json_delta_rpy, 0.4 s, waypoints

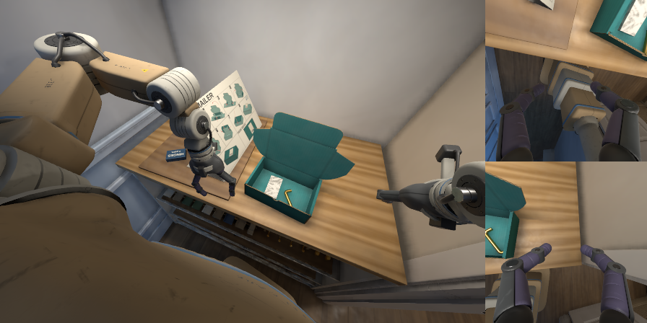R 407 -179 245, 54 -17 -83, 7 -97 25, 47, tips 0 -32 146, 0 31 147. L 262 246 121, -7 -22 -97, 43 -89 17, 75, tips 0 48 146, 0 -43 147. Base. Head 32 49. Camera 86 42 568, 55 34 -76, 52 -85 0

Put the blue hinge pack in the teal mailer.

{"right": {"position": {"x": 0.0, "y": 0.0, "z": 0.1}, "thumb": {"thumb_x": 0.0, "thumb_y": -0.4, "thumb_z": 0.0}, "index": {"index_x": 0.0, "index_y": 0.5, "index_z": 0.2}}, "left": {"position": {"x": -30.9, "y": 89.7, "z": -15.6}, "rotation": {"roll": 6.6, "pitch": 7.5, "yaw": 28.2}, "thumb": {"thumb_x": 0.0, "thumb_y": -2.3, "thumb_z": 0.0}, "index": {"index_x": 0.0, "index_y": -2.2, "index_z": 0.1}}, "base": {"forward": 0.1, "left": -0.1, "turn_left": 0.0}, "head": {"pan": -0.1, "tilt": 0.0}}
